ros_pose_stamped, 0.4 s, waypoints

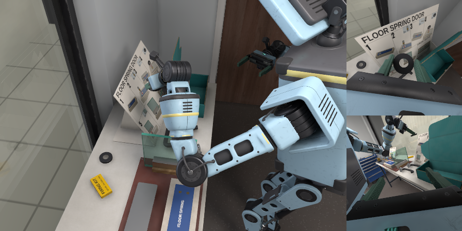R 331 -172 197, 18 98 -7, 98 -19 -6, 110. L 534 269 290, 68 -26 -69, -35 -94 0, 53. Base. Camera -48 948 972, 43 -59 -69, -81 -59 0
right_pose: {position: {x: 0.3311, y: -0.1717, z: 0.1970}, orientation: {x: -0.576, y: -0.451, z: -0.511, w: 0.451}}
right_gripper: {position: 0.1100}
left_pose: {position: {x: 0.5336, y: 0.2692, z: 0.2900}, orientation: {x: 0.905, y: -0.163, z: 0.387, w: 0.072}}
left_gripper: {position: 0.0535}
base: {forward: 0.0000, left: 0.0000, turn_left: 0.000}

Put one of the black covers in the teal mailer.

right_pose: {position: {x: 0.3316, y: -0.1718, z: 0.1967}, orientation: {x: -0.576, y: -0.451, z: -0.511, w: 0.452}}
left_pose: {position: {x: 0.5339, y: 0.2688, z: 0.2899}, orientation: {x: 0.905, y: -0.163, z: 0.387, w: 0.072}}
left_gripper: {position: 0.0429}
base: {forward: -0.0181, left: 0.0199, turn_left: -0.111}
